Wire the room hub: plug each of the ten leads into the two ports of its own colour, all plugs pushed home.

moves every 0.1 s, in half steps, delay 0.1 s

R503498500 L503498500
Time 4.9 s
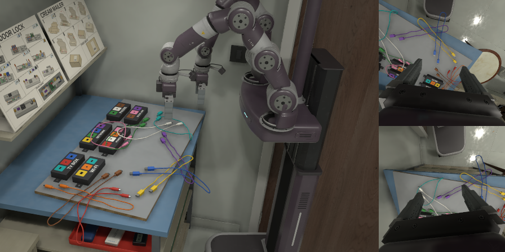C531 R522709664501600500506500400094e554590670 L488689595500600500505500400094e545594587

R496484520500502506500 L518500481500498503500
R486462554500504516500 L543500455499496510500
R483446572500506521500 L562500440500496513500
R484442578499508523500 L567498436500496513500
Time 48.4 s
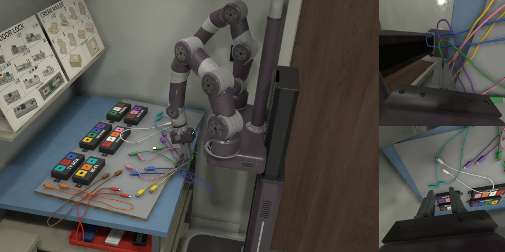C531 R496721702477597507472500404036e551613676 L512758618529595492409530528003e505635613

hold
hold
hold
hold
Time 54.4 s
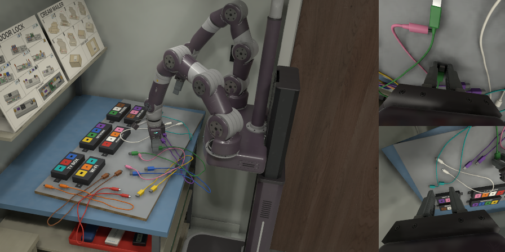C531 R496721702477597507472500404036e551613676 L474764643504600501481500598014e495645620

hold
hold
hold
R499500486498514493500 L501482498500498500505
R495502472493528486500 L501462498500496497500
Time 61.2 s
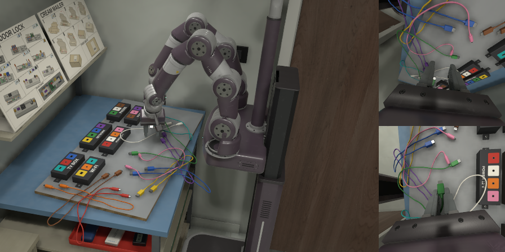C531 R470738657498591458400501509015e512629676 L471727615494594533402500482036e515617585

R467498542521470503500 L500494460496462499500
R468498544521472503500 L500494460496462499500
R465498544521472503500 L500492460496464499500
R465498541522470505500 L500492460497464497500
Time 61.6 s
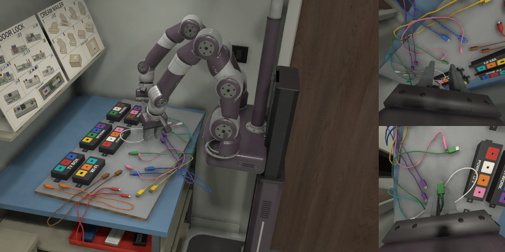C531 R462738666505596473401501487015e507632677 L471726606485595528411500454036e520615582

R465498541520470507500 L499494457497464497500
R465498541520470507500 L499494457497464497500
R464498543520470507500 L501494459497462497500
R464496543521472510500 L500494460497462497500
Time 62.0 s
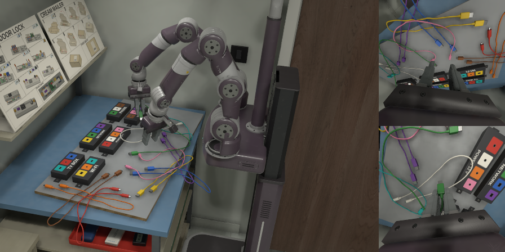C531 R454738676505599489406501465015e503635677 L470724596480596522427501431036e524614580

R464496543519472511500 L500492460497464497500
R463496540518470513500 L502492460497464497500
R462498541517470511500 L502494460497464497500
R462496541517470514500 L501494459497462497500
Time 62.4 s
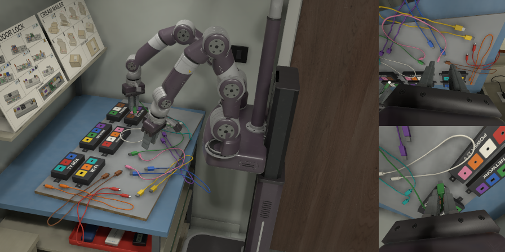C531 R445738685499600503416501445015e501638677 L470723588477596514450501414036e526613579

R461496540517470514500 L501494459497462497500e510500495
R462496539517470514500 L502494460497464497500e510502495
R461496540515470516500 L501492459498464499500
R461494540513472516500 L502492467498472499500
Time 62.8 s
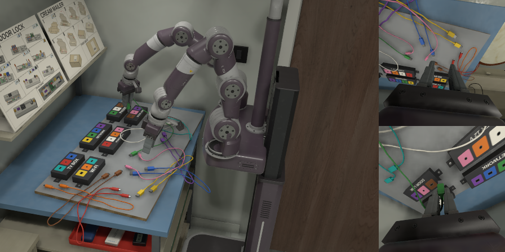C531 R436738694487598514431501428015e500640679 L470722579476597506476500403036e529612578

R459494539511472518500 L502496486498486499500
R459496539511470518500
R460496537510470519500
R462498536509470521500
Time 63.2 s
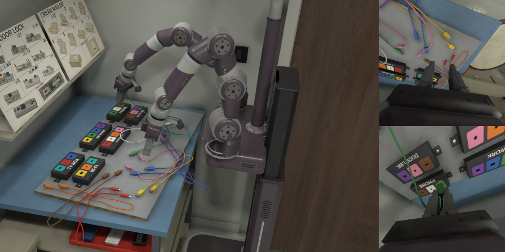C531 R426737703471594518449501414015e499642682 L470721574476597503490500401036e529612577

R460504534509470521500
R467514530507476516500
R480526520504486511500
R492526509502494507500
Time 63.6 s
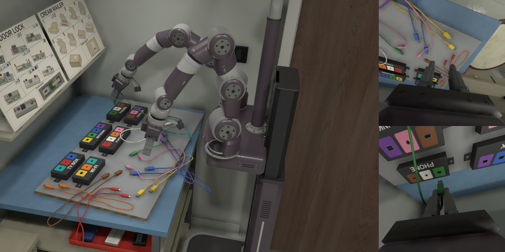C531 R417739711456588515468500405015e497645687 L470721574476597502489500401036e529612577

R499512502
R501502498500498500500
hold
hold
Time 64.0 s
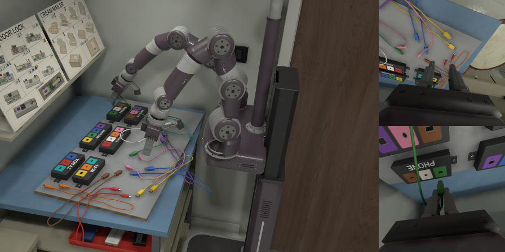C531 R416742712453587515471500404015e496648689 L470721574476597502489500401036e529612577

hold
R503512497500500503490
R504524495502498504500
R504530495502498504500
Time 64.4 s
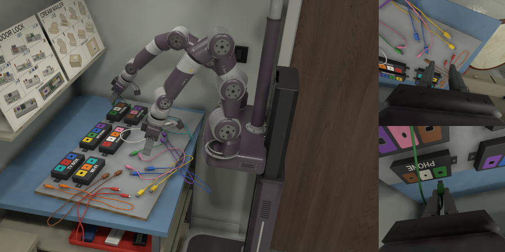C531 R416744712452587515471500404015e495649689 L470721575476597502489500401036e529612577

R504528495502500504500
R503520497
R501514498
R503508500
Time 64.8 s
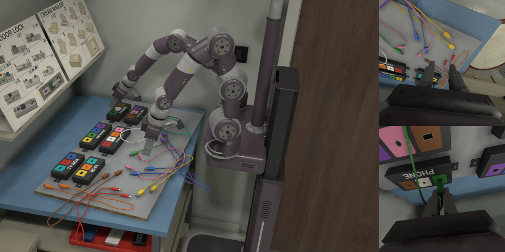C531 R416750711450585515471501404015e494652689 L470721575476597502489500401036e529612577

R502506501
R503506500
R501506498
hold
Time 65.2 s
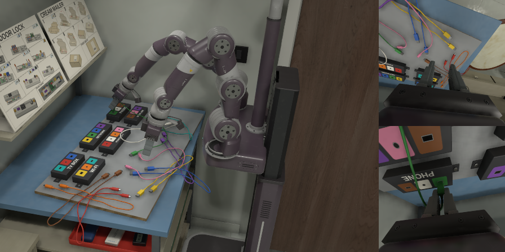C531 R416751711450585515471500404015e493653689 L470721574476597502489500401036e529612577

L501500498
hold
hold
R503512500
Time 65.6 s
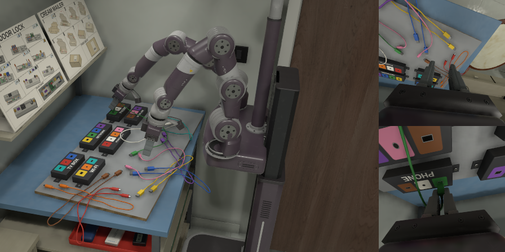C531 R416752711450585516471501404015e493653689 L470721574476597502489500401036e529612577

R503520500
R507528498498500496500 L502498501
R511536496
R513540498498500493500
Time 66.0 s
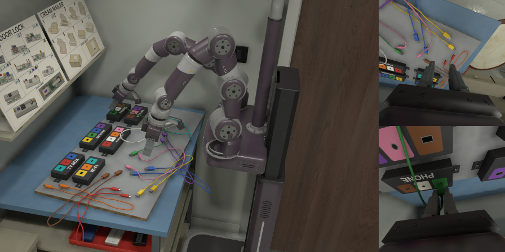C531 R416753711449585516472501404015e493655689 L470721574476597502489500401036e529612577

R514540496496500492500
hold
R514532496
R510524498498500493500
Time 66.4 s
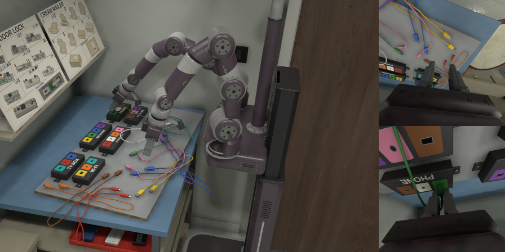C531 R416754711449585515472500404015e492655689 L470721574476597502489500401036e529612577

R507516498500500494500
hold
R507514498498500496500
hold
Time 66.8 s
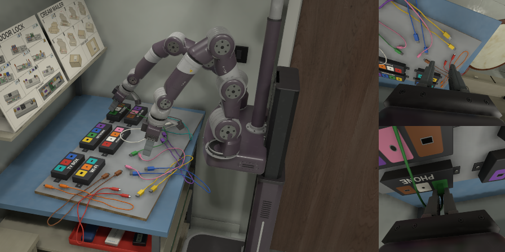C531 R416754711450585515472501404015e492655689 L470721574476597502489500401036e529612577

hold
R506506500498500499510 L497506513500516497500
R504498498500500500509 L492514528500530497500
R507482498 L491516535500536497500
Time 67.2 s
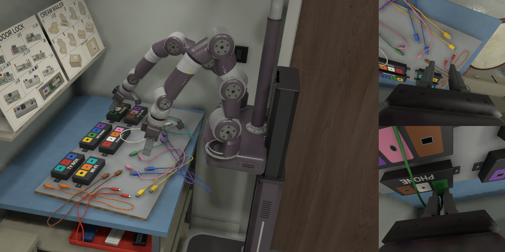C531 R416754711450585515472500404023e492655689 L470721575477597503484500401036e528613577

R517466496 L494514532500536497500
R531442492 L495514530500536497500
R540418490 L494514532498536496500
R552412489 L494516532498536496500
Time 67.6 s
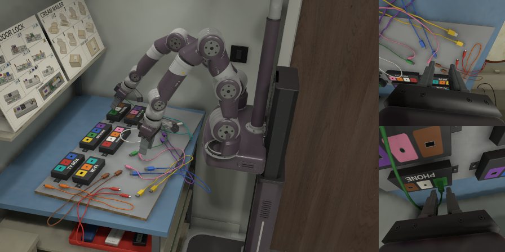C531 R419747710450585515472500404023e496648688 L467725583481598508458500409036e521614578

R563420488498500496512 L494516532500536497500
R578444488496500492500 L493516530498534499500
R590462490496500489500 L491516532498534499500
R600474491496500486500 L491514532498536499500
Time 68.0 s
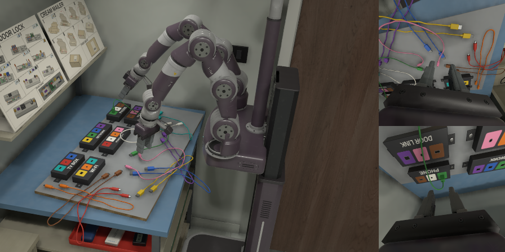C531 R433731708451586515472500404035e509633685 L465729590487599511435500424036e514617580

R604482492496500486500e557454491 L493514530498536499500
R604486492496500486500e556460493 L494516529497534497500
R606486490495500485500e559466490 L493516530497534497500
R606486490495500485500e563470488 L493516530498536499500
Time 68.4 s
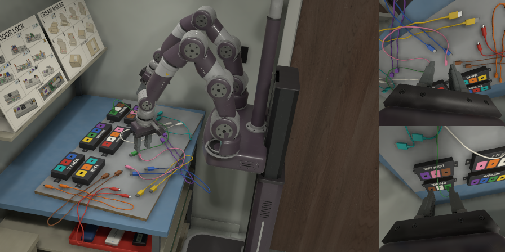C531 R454726706459590512472500404035e523622683 L463733597492599512417500444036e507619583

R606486490496500486500e564472486 L491514529498536499500
R606486490496500486500e564476483 L491514529497534500500
R606486490496500486500e567478480 L491514529497534500500
R606486490495500485500e566482478 L493516530497536500500
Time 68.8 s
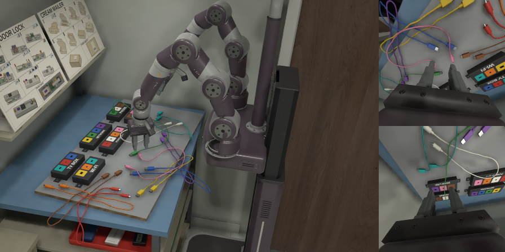C531 R477723704468594509472500404035e538616680 L461737603497599511405500469036e501623588

R597488491496500486500e562486477 L492516528497536500500
R562492495498500490500e537492484 L492516528497534500500
R525496498e512498495 L491514529497534500500
Re500500500 L488516529497536500500
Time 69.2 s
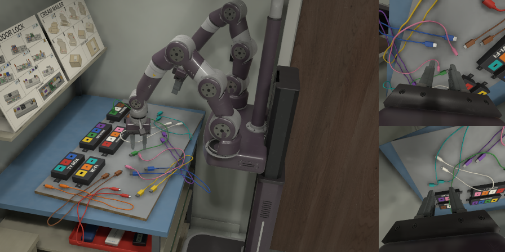C531 R495720702475597507472500404035e551613676 L459740610500600508400501496036e497627592

L488516529496536502500
L491514529496534502500
L491514529499534502500
L492516528499536502500
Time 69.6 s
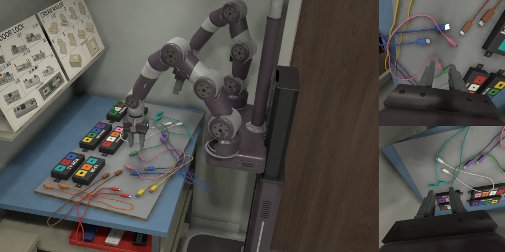C531 R496721702476597507472500404035e551613676 L456744617502600505403501523036e493631598

L492516528497536503500
L489514528497534503500
L489516528497534503500
L491522529497536503500
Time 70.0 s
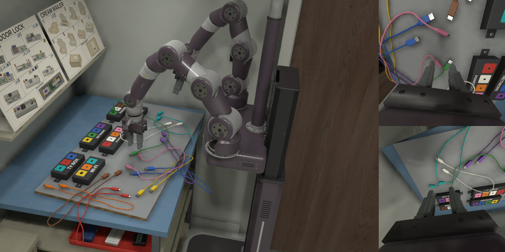C531 R496720702476597507472500404035e551613676 L453748623502600502413501549036e490635603

L491526526497534503500
L493534520499524502500
L498538512500514503500
L500526503
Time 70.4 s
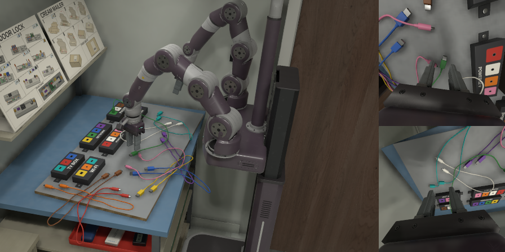C531 R496720702476597507472500404035e551613676 L451754629501600499427501568036e487641608

L500508500500502500500
hold
L501498498
hold
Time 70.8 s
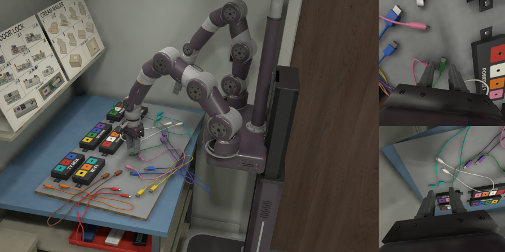C531 R496720702476597507472500404035e551613676 L451758630500600499429501571036e485644610

hold
L495508493500500503489
L486520488
L488526490
L494526492
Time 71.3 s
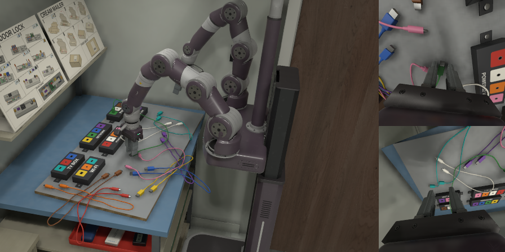C531 R496720702476597507472500404035e551613676 L449761629499600499429500571025e484646609

L498518496
L501510498
hold
hold
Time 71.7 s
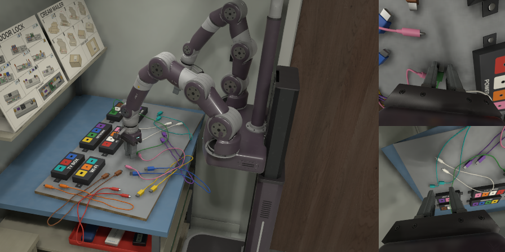C531 R496720702476597507472500404035e551613676 L448764628499600499429500571025e482649610

L501502498500500500475
hold
hold
hold
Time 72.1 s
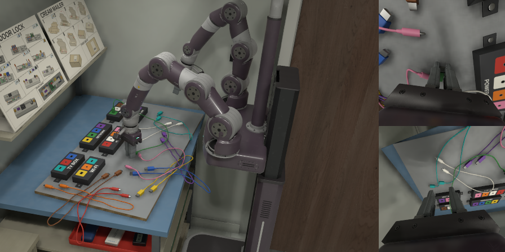C531 R496721702476597507472500404035e551613676 L448764628499600499429500570015e482649610

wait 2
R497498485497514495500 L504480498502500501505
R492498472496528489500 L510458503503498500500
R490498468496534486500 L533440523505492494500
R492498467493534486500 L559434542510484488500
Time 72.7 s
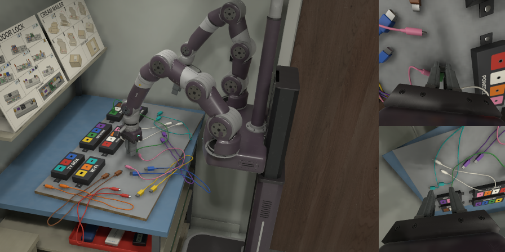C531 R495720700481598508462500407035e549613676 L449760629499600500429499570015e484646609

R492496469491534489500 L575442556517478486500
R490498468491534489500 L582452562520476483500
R490498465491532489500 L580460560523474483500
R487498466489532491500 L571466555524474484500
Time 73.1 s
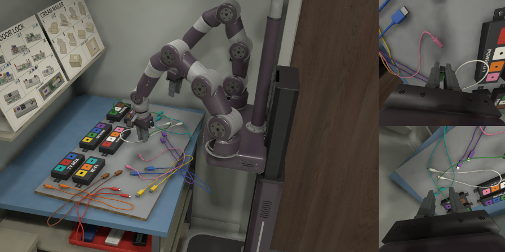C531 R493720693493600506439500420035e544613675 L463748640507599511419499558015e494636610

R489498467489532491500 L558472546524474484500
R490498465489532491500 L547476537526474485500
R489496464488532492500 L532482527526474488500
R489496464487532494500 L522486521525472489500
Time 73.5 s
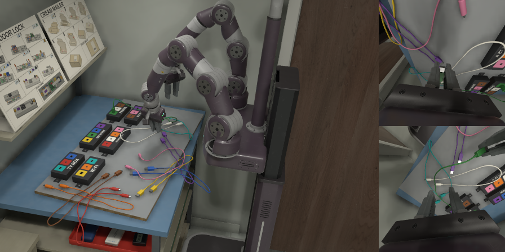C531 R490720686502600500422501438035e539614675 L476742650513594531409499541015e500631608

R487498466487534494500 L514488514526472491500
R487498466487534494500 L509490511526474494500
R489496464485532496500 L507492511528474495500
R489496464484532497500 L507492511527474496500
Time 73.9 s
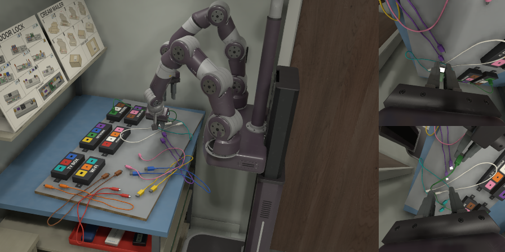C531 R487720678506599489408501460035e534616675 L479740654511585551402499521015e502631605

R486496464486532498500e494500500 L506492508521478497500e516512482
R486496464486532498500e489502501 L505494507515484497500
R486500464486532498500 L502496504510490501500
R484508466486530498500 L500496500504496501500
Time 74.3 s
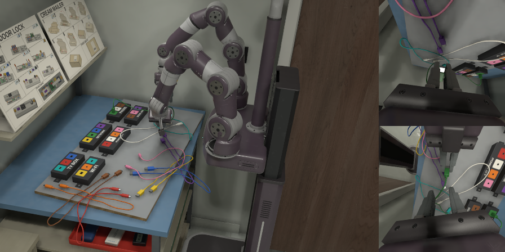C531 R483719670504597478401500484035e532616675 L480738656503576565400500505015e505633601

R489522467489524501500
R494530474493516502500
R499520483
R501506493499502502500
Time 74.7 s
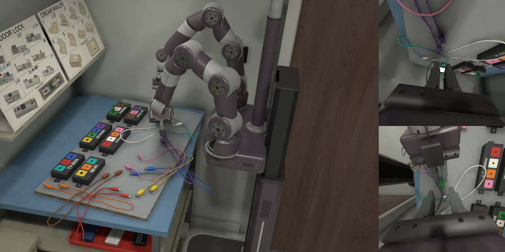C531 R480724663500595470400501503035e528618675 L480738657502574567400499503015e505633601

hold
hold
hold
R501518498500500503491 L503498500500500500490
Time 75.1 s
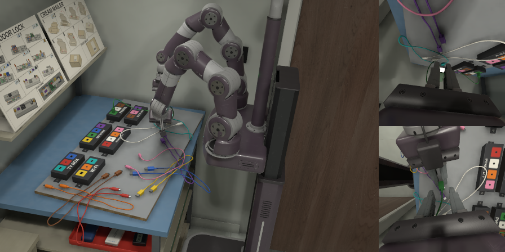C531 R480725663499595469400500504035e528618675 L480738657502574567400499503015e505633601

R504538495
R504546493500500503500
R502542491502500504500
R502526494
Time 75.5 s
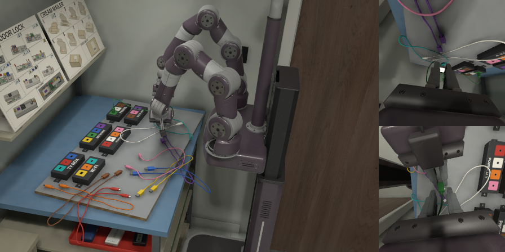C531 R481732662498595469400499504026e524621675 L480738657502575567400499503015e505633601

R501510496
hold
hold
R503498500500500500473
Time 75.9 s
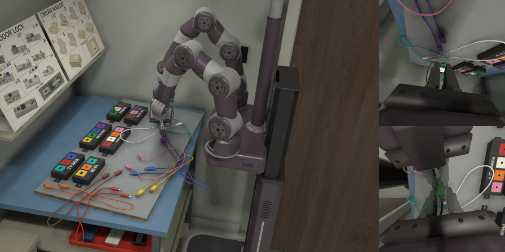C531 R481736661497595470400498504026e521622675 L480738657502575567400499503015e505633601

hold
hold
hold
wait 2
R501498498500500500505 L501500498500500500514
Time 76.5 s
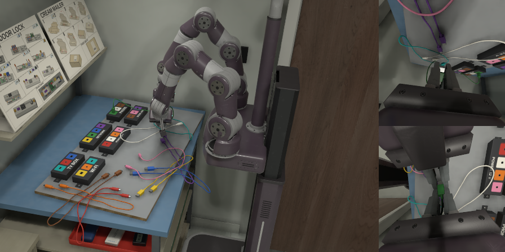C531 R481736661497595470400498504015e521622675 L480738657502575567400499503015e505633601

hold
hold
hold
L502494491
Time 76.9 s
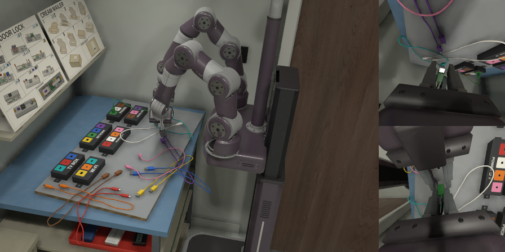C531 R481736661497595470400498504015e521622675 L480738657502575567400500503029e505633601

L501486474
L499478449497496500500
L495470420490492499500
R496500499502496501500 L492470401483486499500
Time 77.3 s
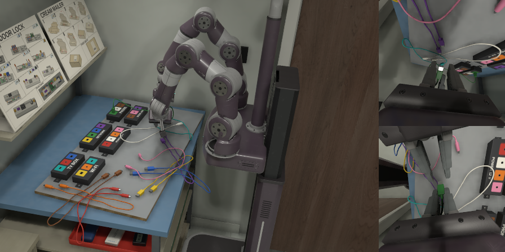C531 R481736661497595470400498504015e521622675 L480735648500576565400500501029e507631597

R483500499507490501500 L490476397477478499500
R467500498513484500500 L488480400476476498507
R450500500516476500500 L487482405474474496500
R439500501519470503500 L487486410475472495500
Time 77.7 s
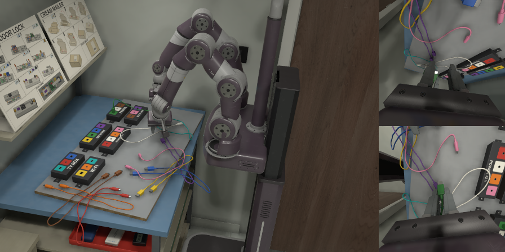C531 R475736661500597476400498494015e518624673 L477730626492585552401500485036e514622587

R438500499520470504500 L488488419478470495500
R436500498520470504500 L491488427481468494500
R436498498520468507500 L493488437485466496500
R435498500519468508500 L494490445488464495500
